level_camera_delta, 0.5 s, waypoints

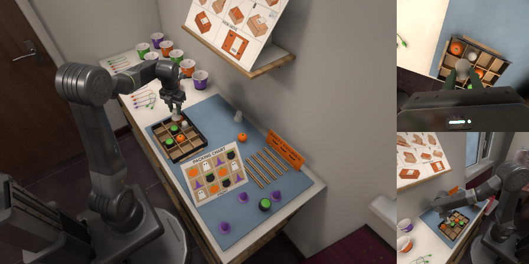R -141 734 731, 0 100 0, 88 0 -48, 31. Base. Camera 883, -3 78 63, 100 4 0

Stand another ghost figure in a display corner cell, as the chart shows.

R447505489500568500495 B500500500
